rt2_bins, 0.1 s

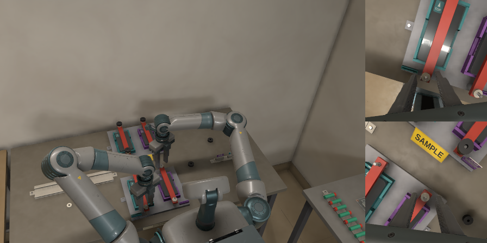R 567 -39 76, 0 0 -100, 39 -92 0, 45. L 362 117 68, 0 0 -100, 37 -93 0, 45. Base. Camera -544 415 1379, 68 -34 -65, -41 -91 5

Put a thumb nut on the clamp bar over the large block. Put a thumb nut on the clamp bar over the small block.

0 132 116 135 128 128 139 165 128 124 135 128 128 128 166 128 128 128
